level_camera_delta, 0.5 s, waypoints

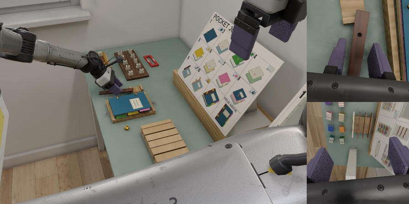R 185 225 454, -6 99 12, 82 -2 57, 94. L -159 742 1028, 62 79 2, 5 -1 -100, 39. Base. Camera 768, 0 62 78, 100 0 0

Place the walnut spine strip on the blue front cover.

R500500499 L500496500501500500461 B500500500
